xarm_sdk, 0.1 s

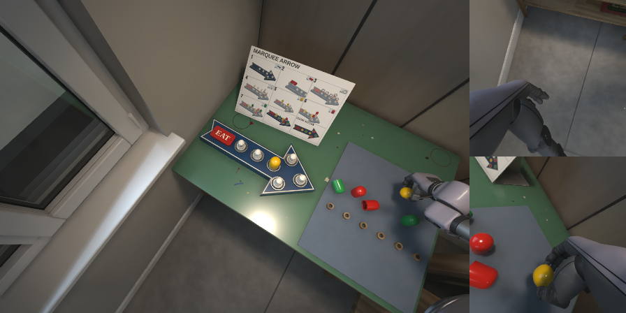R 210 -677 919, -26 -7 -96, 86 -46 -20, 33, tips 15 22 124, 23 71 125, 5 70 125, -12 42 56, -28 39 51. L -168 256 660, -79 -9 -61, -61 -3 79, 96, tips 15 12 123, 26 -105 124, 5 -106 125, -16 -106 122, -40 -102 103. Base. Camera 214 -15 1733, 35 -10 -93, -27 -96 0
right.set_servo_cartesian([209.6, -677.3, 919.3, -168.3, 10.1, 64.0])
right.set_gripper_position(295)
right.move_thumb(14.9, 22.4, 124.0)
right.move_index(22.6, 70.9, 125.2)
right.move_middle(5.0, 70.5, 125.0)
right.move_ring(-11.7, 42.0, 56.4)
right.move_little(-27.5, 39.1, 51.2)
left.set_servo_cartesian([-167.7, 256.1, 659.8, 127.4, -1.7, -84.5])
left.set_gripper_position(850)
left.move_thumb(15.0, 12.1, 123.1)
left.move_index(25.9, -105.5, 124.4)
left.move_middle(5.0, -106.2, 125.3)
left.move_ring(-16.1, -106.4, 121.7)
left.move_little(-39.7, -102.0, 103.2)
base.move(0.0, 0.0, 0.0)

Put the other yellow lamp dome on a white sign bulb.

right.set_servo_cartesian([250.2, -642.6, 927.0, -169.9, 4.2, 66.3])
right.set_gripper_position(165)
right.move_thumb(18.9, 54.9, 112.9)
right.move_index(21.7, 54.4, 121.0)
right.move_middle(5.0, 55.1, 119.6)
right.move_ring(-11.4, 41.2, 56.9)
right.move_little(-27.3, 39.2, 51.1)
left.set_servo_cartesian([-167.7, 256.2, 659.9, 127.4, -1.7, -84.7])
left.move_thumb(15.0, 12.0, 123.1)
left.move_index(25.9, -105.4, 124.4)
base.move(0.1, 0.1, 0.0)
